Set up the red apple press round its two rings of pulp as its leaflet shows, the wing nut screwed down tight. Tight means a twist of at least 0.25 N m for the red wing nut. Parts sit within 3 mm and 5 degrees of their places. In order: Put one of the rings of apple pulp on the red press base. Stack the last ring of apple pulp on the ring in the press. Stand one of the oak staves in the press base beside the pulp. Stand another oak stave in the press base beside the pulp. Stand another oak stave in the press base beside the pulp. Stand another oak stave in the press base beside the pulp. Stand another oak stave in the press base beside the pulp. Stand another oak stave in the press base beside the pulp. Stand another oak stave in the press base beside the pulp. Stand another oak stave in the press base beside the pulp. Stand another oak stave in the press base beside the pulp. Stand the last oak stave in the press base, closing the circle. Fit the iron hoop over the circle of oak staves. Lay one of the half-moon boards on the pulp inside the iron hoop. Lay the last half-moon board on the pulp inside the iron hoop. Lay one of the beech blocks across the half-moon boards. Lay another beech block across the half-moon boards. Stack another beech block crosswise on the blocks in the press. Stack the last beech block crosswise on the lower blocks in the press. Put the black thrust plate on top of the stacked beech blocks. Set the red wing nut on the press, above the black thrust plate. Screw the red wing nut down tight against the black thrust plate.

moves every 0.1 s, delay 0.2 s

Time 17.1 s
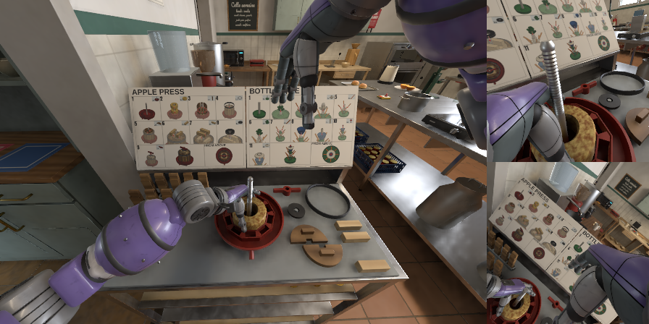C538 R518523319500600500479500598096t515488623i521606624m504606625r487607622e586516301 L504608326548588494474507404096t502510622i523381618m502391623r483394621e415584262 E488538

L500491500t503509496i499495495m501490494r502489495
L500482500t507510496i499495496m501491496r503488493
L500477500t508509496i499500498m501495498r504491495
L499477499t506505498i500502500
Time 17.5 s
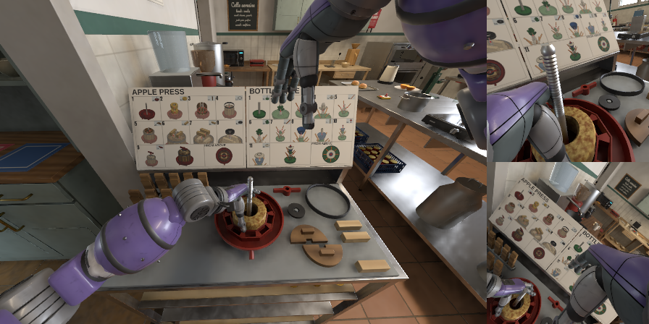C538 R518523319500600500479500598096t515488623i521606624m504606625r487607622e586516301 L504606326548588494474507404096t503514620i522380618m503387620r483390620e415583262 E488538

L492486496t507503499i500503500m501500501
L482494491500502500500t504502499i500502500
L467499485500503500500t501501499
L455501480499504500500t501500499
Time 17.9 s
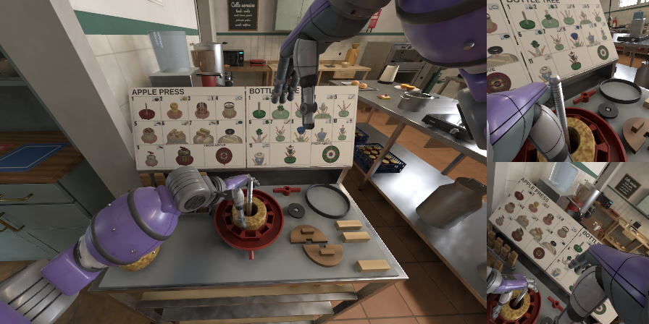C538 R518523319500600500479500598096t515488623i521606624m504606625r487607622e586516301 L503597325547588494474507404096t512523617i521381617m504382618r487381615e414580264 E488538

L448503477499506500500t501500500e454483464
L446504477500507500500e456478460
L445505478500507500500e461476458
L445506480499507500500
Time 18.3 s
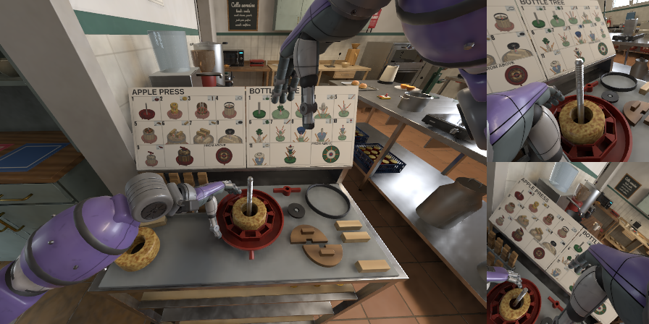C538 R518523319500600500479500598096t515488623i521606624m504606625r487607622e586516301 L485597317547588491468507405096t515524616i521382617m504381618r487381615e398575252 E488538

L445507482499508501500
L443508485500509501500
L442510489500510500500
L441511493500512500500
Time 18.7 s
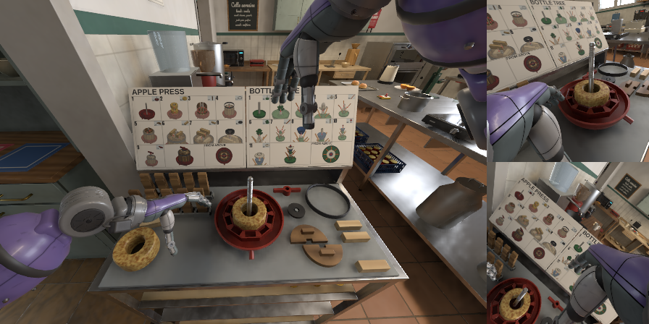C538 R519523319500600500479500598096t515488623i521606624m504606625r487607622e586516301 L461600308545588486458507409096t515524616i521382617m504382618r487381615e383565234 E488538

L444510494500514501500
L449509495500514501500
L461507495500511501500
L475505495500507501500
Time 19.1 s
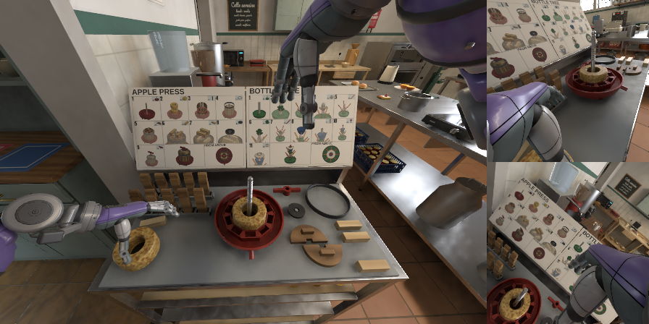C538 R519523319500600500479500598096t515488623i521606624m504606625r487607622e586516301 L436604303541589479443507418096t515524616i521382617m504382618r487381615e379559225 E488538

L489503497499504501500
L496501499
hold
L500500500500500500500
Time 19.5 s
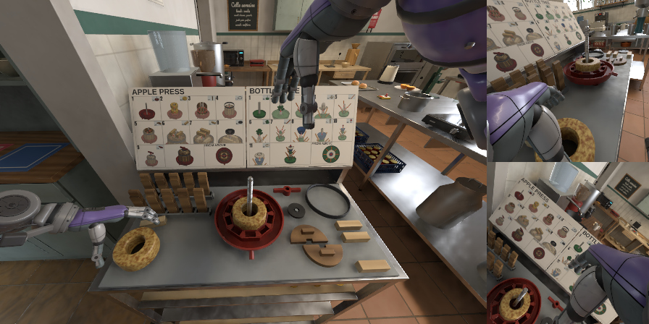C538 R519523319500600500479500598096t515488623i521606624m504606625r487607622e586516301 L424606301538589474434507425096t515524616i521382617m504382618r487381615e379559225 E488538

hold
hold
L500510501
L499520502
L499523501
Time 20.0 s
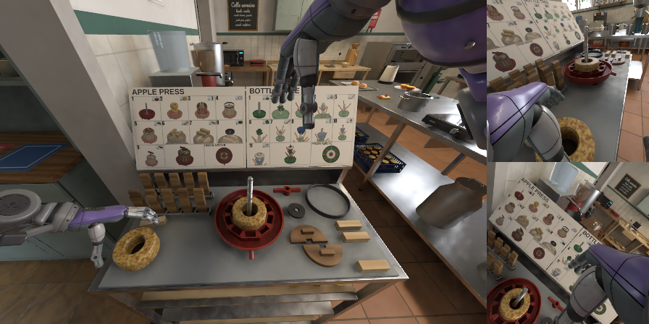C538 R519523319500600500479500598096t515488623i521606624m504606625r487607622e586516301 L424607301538589474434507425096t515524616i521382617m504382618r487381615e379559225 E488538

L500520500
L500512500
L500504500
hold
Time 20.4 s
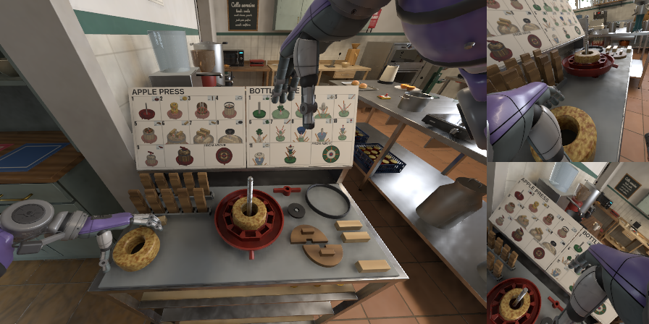C538 R519523319500600500479500598096t515488623i521606624m504606625r487607622e586516301 L424616302538589474434506425096t515524616i521382617m504382618r487381615e381563226 E488538

hold
Lt492500500i501505503m500504504r500504504
Lt489492503m499512503r500512505
Lt490484506i501505503m499512503r499512505
Lt493488504i500502502m499513502r497513504
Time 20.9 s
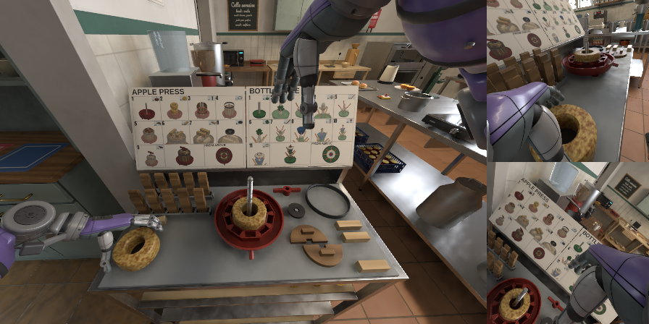C538 R518523319500600500479500598096t515488623i521606624m504606625r487607622e586516301 L424616302538589474434506425096t514524616i522383617m504382619r487381615e381563226 E488538

Lt498484505m499510502r498513503
Lt498475505i500499500m500510502r499513502
Lt497475505i500497499m500511502r501513502
Lt498475504i500496498
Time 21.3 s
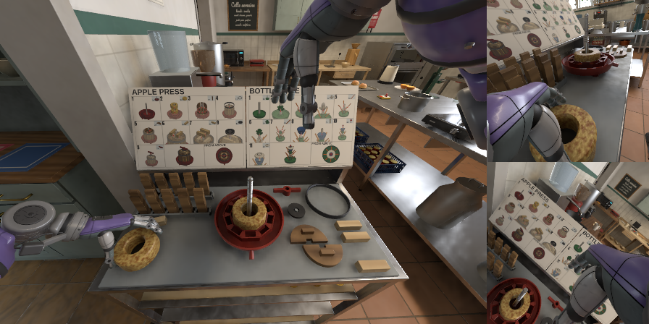C538 R518523319500600500479500598096t515488623i521606624m504606625r487607622e586516301 L424616302538589474434506425096t503512621i522387620m503395623r485396621e381563226 E488538

Lt500473505i500497499
Li500497499m500513501r501513502
hold
Lt498473504i500497499
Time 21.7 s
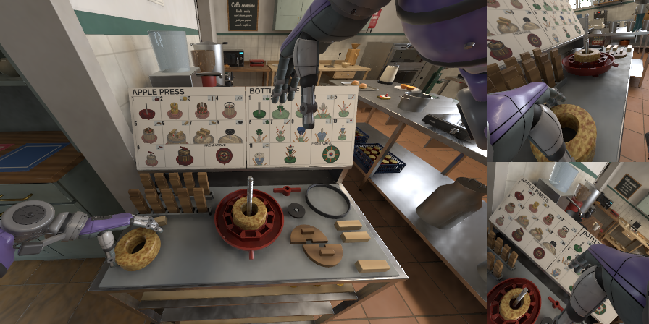C538 R518523319500600500479500598096t515488623i521606624m504606625r487607622e586516301 L423616302538589474434506425096t503510622i522384619m503393623r484396621e381563226 E488538

L501500500
L501495500
L503487501
L509478502501501500500
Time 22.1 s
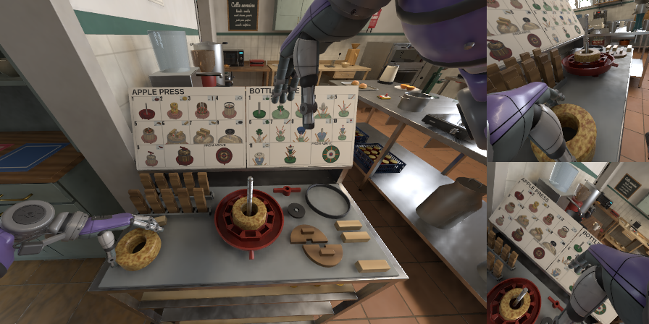C538 R519523319500600500479500598096t515488623i521606624m504606625r487607622e586516301 L424615301538589474434506425096t505509623i522381618m502392623r483396621e381563226 E488538

L517473503e497490504
L529468505500501500500
L540463507500502499500
L545463508500503499500
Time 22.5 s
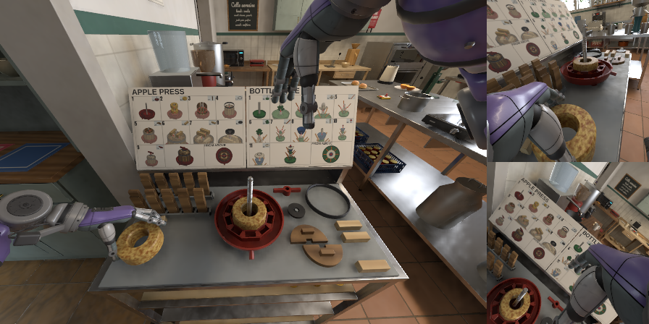C538 R519523319500600500479500598096t515488623i521606624m504606625r487607622e586516301 L428608302537589474433507426096t504508623i522382618m502392623r483395621e380561226 E488538

L546462510500503500500
L546463511500503500500
L546464511501503499500
L547463512501503499500e516495539
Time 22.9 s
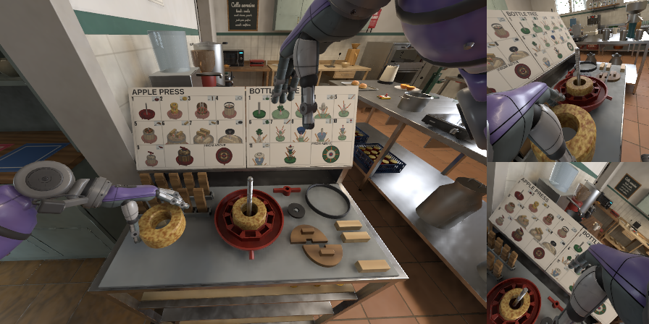C538 R518523319500600500479500598096t515488623i521606624m504606625r487607622e586516301 L448590306536589472430506429096t504508623i522382618m502392623r483395621e382560236 E488538

L546464513500503500500
L547464514500503500500
L547465515501503500500
L548467517501503499500
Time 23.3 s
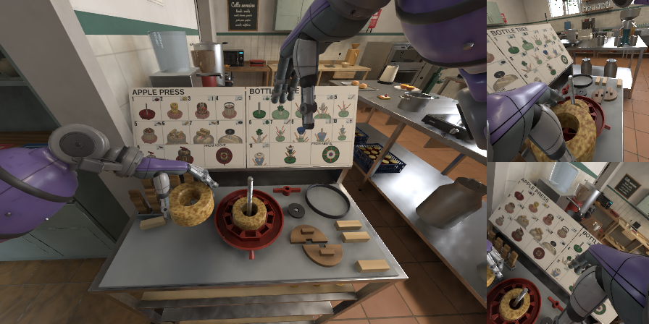C538 R518523319500600500479500598096t515488623i521606624m504606625r487607622e586516301 L466577311535589471427507432096t504508623i522382618m502392623r483395621e389559253 E488538

L548471519500503499500
L549478520
L547486520501502500500
L536493515e528490521
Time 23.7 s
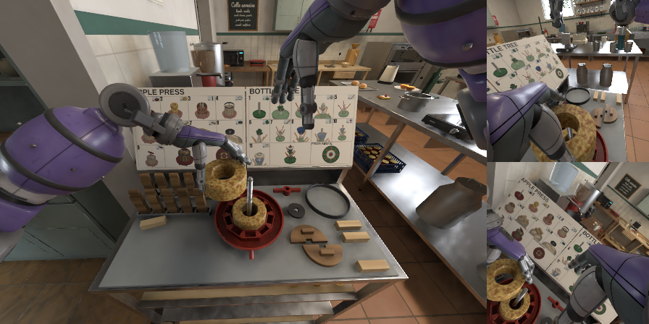C538 R518523319500600500479500598096t515488623i521606624m504606625r487607622e586516301 L490562320534589469423507436096t504508623i522382618m502392623r483396621e403554272 E488538

L524498510
L510500505
L503500502
hold
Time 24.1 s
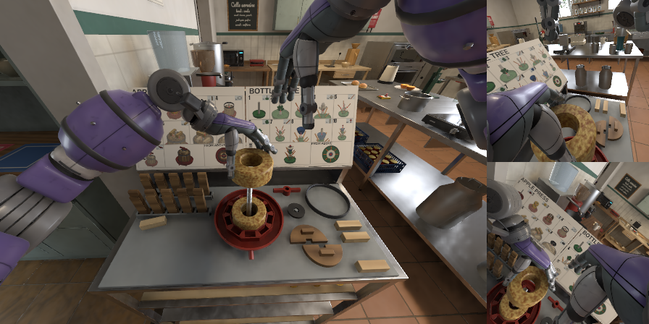C538 R518523319500600500479500598096t515488623i521606624m504606625r487607622e586516301 L504559325533589469422507437096t504508623i522381618m502392623r483396621e416550282 E488538

hold
hold
L498501500499500500500
L496506499
L496516499499500500500
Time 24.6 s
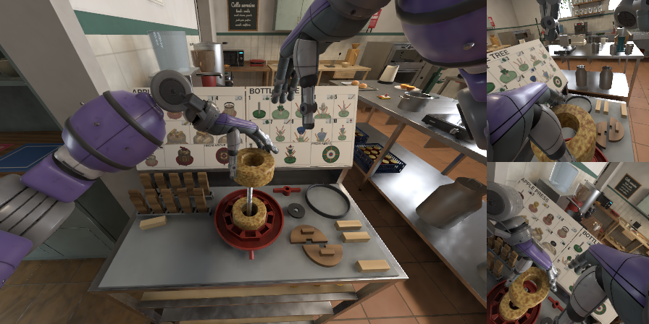C538 R518523319500600500479500598096t515488623i521606624m504606625r487607622e586516301 L504559326534589469423507437096t504508623i522381618m502392623r483396621e417550282 E488538

L498526500
L500536500
L500542500
L500544500
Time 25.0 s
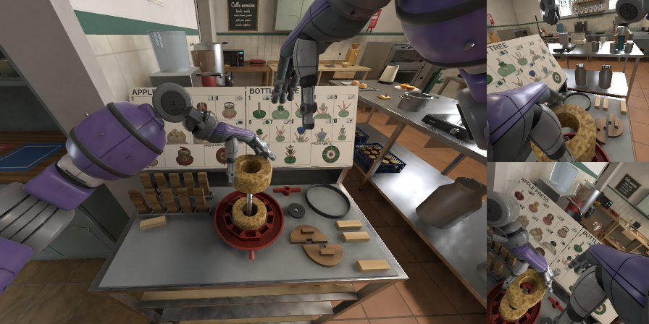C538 R518523319500600500479500598096t515488623i521606624m504606625r487607622e586516301 L503566325534588468423506437096t504508623i522381618m502392623r483396621e416554281 E488538

L500542500
L499534500e499514493
L499524500e499508495
L500517500
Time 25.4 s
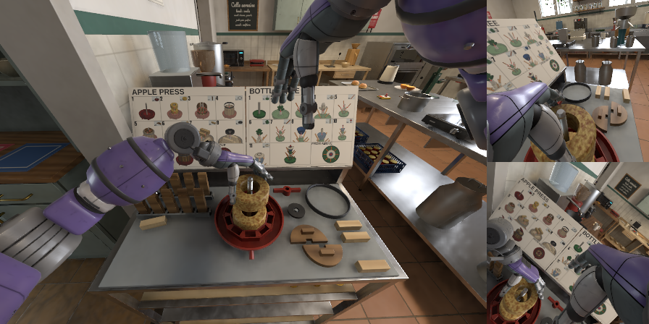C538 R518523319500600500479500598096t515488623i521606624m504606625r487607622e586516301 L503585325534588467423506437096t504508623i522381618m502392623r483396621e416564277 E488538

L501513499
L500510500
L500509500
L500506500
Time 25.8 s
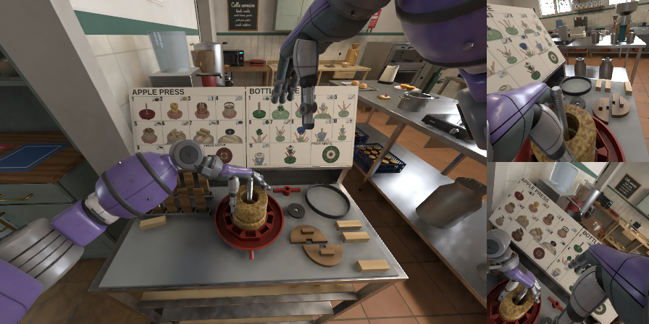C538 R518523319500600500479500598096t515488623i521606624m504606625r487607622e586516301 L503594325534588467423506437096t504508623i522381618m502392623r483396621e416567275 E488538

hold
hold
hold
Ri501500500r500492501
Ri502500500m501500500r500462496
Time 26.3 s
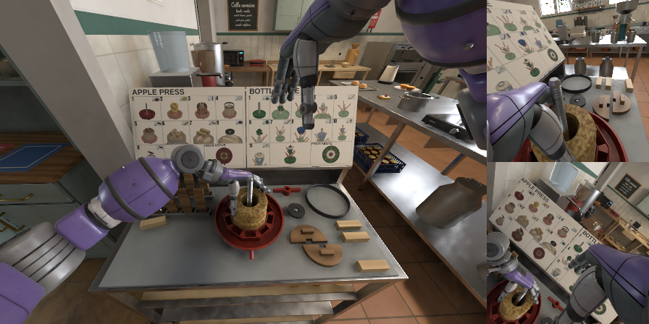C538 R518523319500600500479500598096t515488623i521606624m504606625r487607622e586516301 L503597326534588468423506437096t504508623i522381618m502392623r483396621e416569274 E488538

Rm502500500r502437471
Ri502500500m502500500r502445450
Rr503471453
Rr501495472
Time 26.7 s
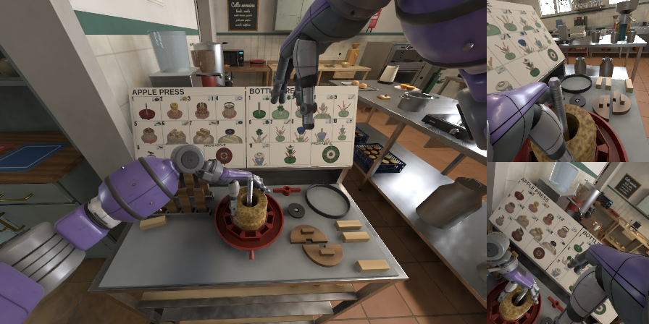C538 R518523319500600500479500598096t515488623i523605624m505606625r488554607e586516301 L503597325534588468423507437096t504508623i522381618m502392623r483396621e416569274 E488538

hold
Rr500501495
Rt500505501i500492501m500494500 L500500500t499488503i500499500m500507501r501507501
Rt500511501i500486501m500489500 Lt500501500m500500501r500500501
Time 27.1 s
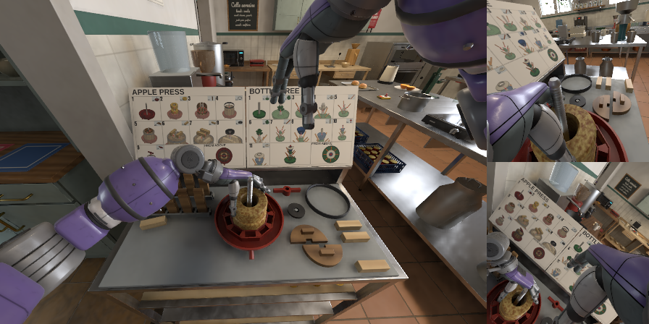C538 R518523319500600500479500598096t515488623i524605624m506606625r490540568e586516301 L503597325534588468423506437096t504508623i522381618m502392623r483396621e416569274 E488538

Rt500511501i500486501m500488500 L500499500m500499499r500499500
Rt500513500i500489500m500488500 Lt499502499i500498499m500499499r500499500
Rt500512500i500489500m500488500 Li500497498m500498498r500498500
Rt500513500i500489500m500488500 Lt500502498i500497498m500497498r500497500
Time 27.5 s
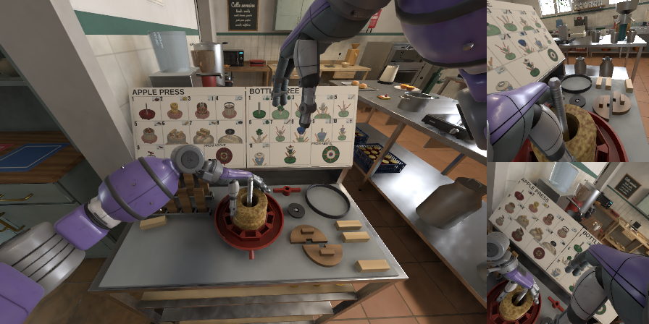C538 R518523319500600500479500598080t515499624i524591626m506595625r490540566e586516301 L503597325534588468423506437096t505511622i522381618m502390623r482394621e416569274 E488538

Rt500513500i500489500m500488500 L500495500t503509496i499496496m501491494r502490495
Rt500512500i500488500m500488500 L500486500t505511495i499497497m501493496r504492495
Rt500510500i500488500m500488500 L500479500t505510496i499497497r504493495
Rt500509500i500494500m500488500 L500477500t504505497i500499498m501499500r503495497
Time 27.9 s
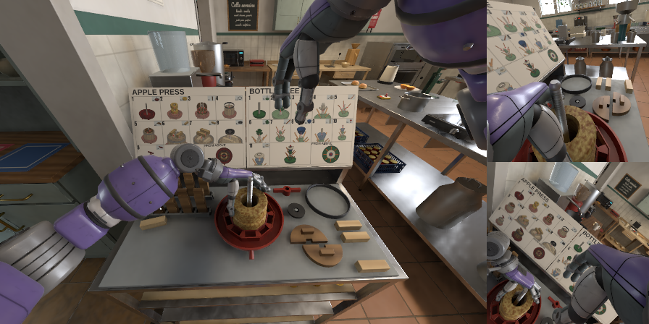C538 R518523319500600500479500598050t515514624i524578626m506580625r490540566e586516301 L503595325534588468423506437096t506516620i522380617m503385619r483387619e416568275 E488538

Rt500509500i500494500m500495500 L496478499500499501500t506503499i500498498
Rt500503500m500495500 L489481498501498501500t504501499i500498497r501498499
Rt500503500 L477486497502496502500t504501499i500498497
Ri500498499 L462488494504493504500i500499498
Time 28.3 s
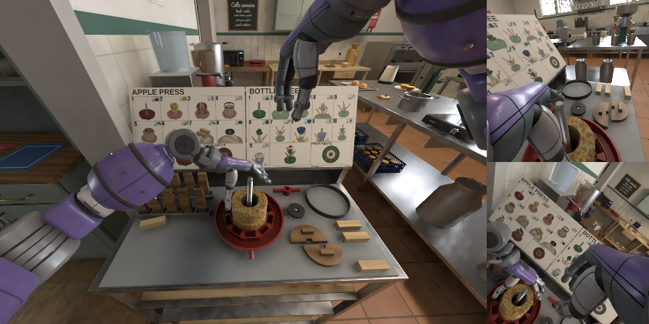C538 R518523319500600500479500598028t515525624i524568626m506568625r490540566e586516301 L502585325533589468423506436096t513524617i521381618m504382618r487381615e415564276 E488538

R495504501t501509498i499495498m500496498r500500498e499498500 L452489490505491506500i500502500e461487476
R487513502500501499500t500501500i500499500m500499500r500499500e498494500 L448491487505490507500e459485470
R477524505501502498500t500505499i500498500m500497499r500500499e495490501 L445492485505489508500
R468534507501502497500t499497501i500503501m500502501r500500501e487484503 L445493483505488508500
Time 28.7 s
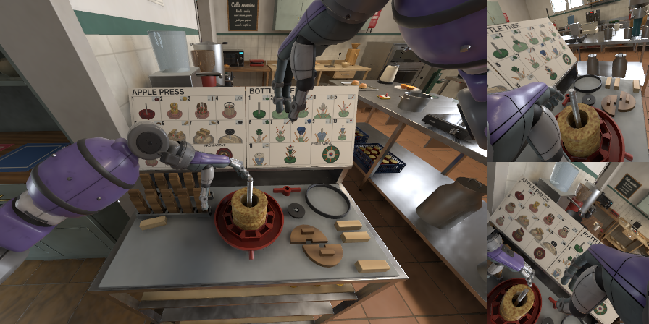C538 R517524319500600500479500598019t516530624i523563624m506564625r490540565e586516301 L484580322530593478431505428096t515524616i521381616m504382618r487381614e403560269 E488538

R462541510501503496500e477480506 L445493481504488509500
R460544511501504495500t500498501m500502501e465486512 L446493478504488509500
R460545513501506495500e455499518 L447492477504488509500
R460544513501506494500e451510520 L449492477503489509500
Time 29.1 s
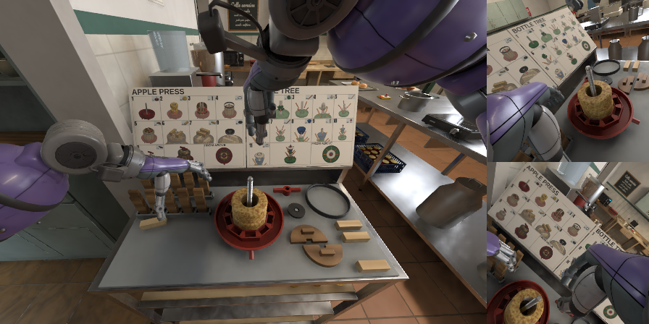C538 R503540323506600501483500599022t515528624i523565625m506565625r490540566e580510302 L460577315521597490444503417096t515524616i521382616m504382618r487381614e386553252 E488538

R460544514501505494500e448514517 L449492477502490509500
R459545514501505494500e447515513 L447491478502490508500
R460546513501505495500 L447493479501491507500
R461546513501505495500 L450494482501493506500
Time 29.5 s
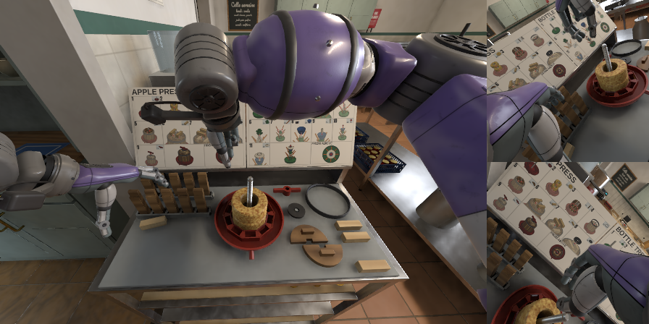C538 R486559329515599500491501600022t515528625i523566625m506566626r490540566e559512310 L437574305509600498459502409096t515524616i521382616m504382618r487381614e376544230 E488538

R461546513501504496500 L458494486501495505500
R462546513501504496500 L469496490500496504500
R469541511501503497500e460522495 L482498494
R479533507501502498500 L493499498
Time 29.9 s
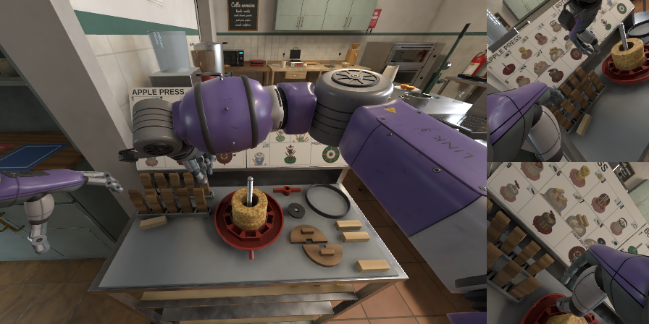C538 R469579334523597499499501600022t515528625i523566625m506566626r490540566e537521312 L417571297501600500468501405096t515524616i521382616m504382618r487381614e374534210 E488538

R488525504
R495520502 L501500501500499500500
R499514500
R500508499 L500500500
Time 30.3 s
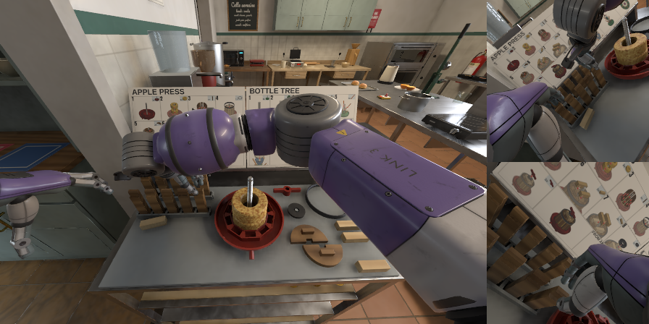C538 R461592337526596499501500600022t515528625i523566625m506566626r490540566e523530310 L413571296500600500469500405096t515524616i521382616m504382618r487381614e374532207 E488538

hold
hold
hold
R500501501t500506500i500495500m500494500
R500501501500501500500
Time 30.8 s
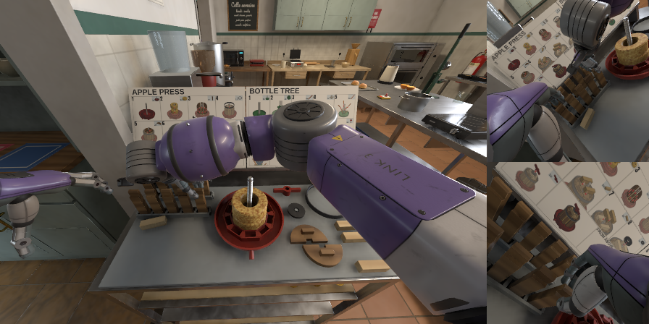C538 R461595337526597500501500600022t515528625i523566625m506566626r490540566e523532310 L413571296500600500470500405096t515524616i521382616m504382618r487381614e374532207 E488538

Rt500506500i500495500m500494500
Rt500506500i500495500m500494500
Rt500505500i500495500m500494500
Rt500506500i500495500m500494500
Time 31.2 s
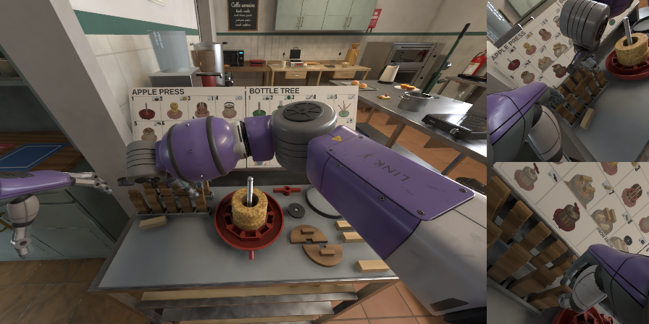C538 R461595337526597499502500600011t515534625i523561625m506560626r490540566e523532310 L413571296500600500470500405096t515524616i521382616m504382618r487381614e374532207 E488538

Rt500505498i500498499m500497498
Rt501513495i499495498m500495496r500500498
Rt502520492i498492497m500491495r500500497
R500498500t502522491i498490496m499490495
